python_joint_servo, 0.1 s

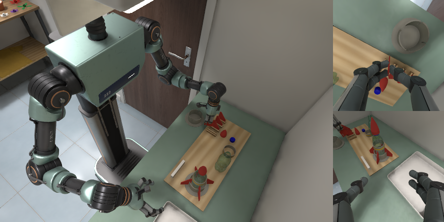R joints -1 32 119 60 -79 54, 480 -212 218, 39 55 -74, 82 -58 0, 90, tips 0 -54 145, 12 53 147, -12 53 147. L joints 4 19 106 20 -109 -59, 434 325 111, 1 1 -100, -43 90 0, 0, tips 0 8 145, 12 -6 146, -12 -7 146. Torso joints 816. Base. Camera 633 -385 1060, -35 51 -79, 80 61 3
right.servo_j([-0.019, 0.555, 2.072, 1.053, -1.378, 0.945])
right.gripper.move(0.090)
right.move_thumb(0.000, -0.054, 0.145)
right.move_index(0.012, 0.053, 0.147)
right.move_middle(-0.012, 0.053, 0.147)
left.servo_j([0.078, 0.336, 1.855, 0.347, -1.904, -1.036])
left.gripper.move(0.000)
left.move_thumb(0.000, 0.008, 0.145)
left.move_index(0.012, -0.006, 0.146)
left.move_middle(-0.012, -0.007, 0.146)
torso.move(0.816)
base.move(0.000, 0.000, 0.000)

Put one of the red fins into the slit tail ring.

right.servo_j([-0.018, 0.554, 2.070, 1.053, -1.379, 0.944])
right.move_thumb(0.000, -0.055, 0.145)
left.servo_j([0.015, 0.374, 1.936, 0.386, -1.917, -0.613])
left.move_thumb(0.000, -0.016, 0.130)
left.move_index(0.012, 0.014, 0.136)
left.move_middle(-0.012, 0.011, 0.137)
